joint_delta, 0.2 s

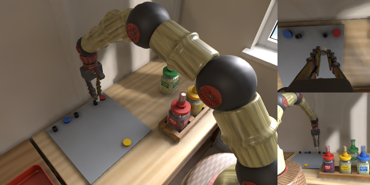R joints 3 44 24 59 0 53 -3, 775 -31 135, 1 0 -100, 0 -100 0, 19. Torso joints 338. Base. Camera 101 336 854, 51 -51 -70, -71 -70 -1

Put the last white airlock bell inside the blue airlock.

R538435518558497497464494 B500500500
